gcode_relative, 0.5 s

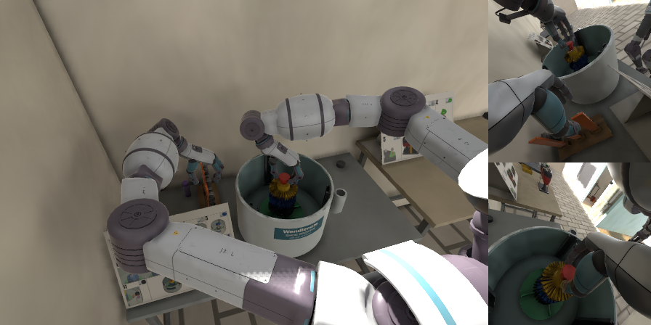R 652 153 288, 1 -1 -100, -61 -79 0, 37, tips 21 29 153, 34 86 155, 9 87 154. L 757 437 261, -1 0 -100, 2 100 0, 58, tips 22 -19 153, 33 -97 155, 9 -97 154. Base. Camera -14 474 1021, 72 -18 -67, -27 -96 -3

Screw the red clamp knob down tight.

T1 G91 G1 X0.0 Y0.0 Z0.0 A0.0 B0.0 C0.0 S18.3
T1 M100 (thumb) 2.0 17.4 -4.0
T1 M100 (index) -0.8 -9.8 -2.4
T1 M100 (middle) 0.0 -8.0 -2.5
